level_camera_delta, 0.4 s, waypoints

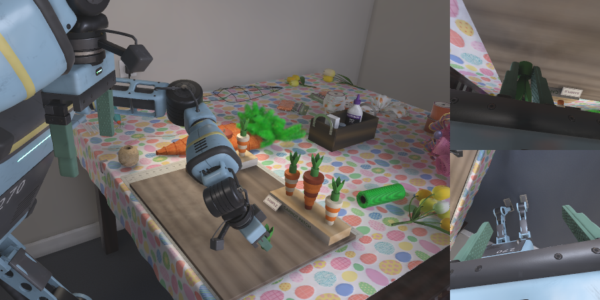R -174 249 478, 0 100 0, -12 0 -99, 110. L 128 647 760, 52 81 27, -46 0 89, 20. Base. Camera 704, 2 46 89, 100 -5 0

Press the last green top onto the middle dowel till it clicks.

R500500500 L466443625500451501491
